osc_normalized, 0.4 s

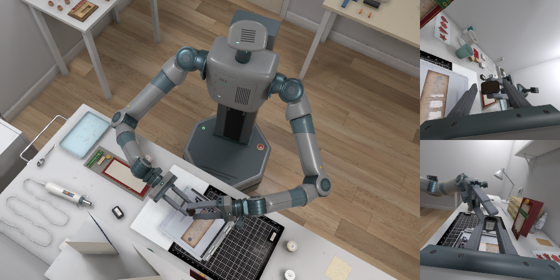R 684 -5 186, 28 92 -26, 96 -28 3, 35. L 689 16 191, 34 -90 -27, -12 -32 94, 74. Base. Camera 1116 172 1676, -45 -12 -88, -34 94 4

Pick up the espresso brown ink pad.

[-0.017, -0.074, -0.032, 0.000, 0.000, 0.000, 0.60, -0.022, 0.055, 0.015, 0.000, 0.000, 0.000, -0.17, 0.000, 0.000, 0.000]
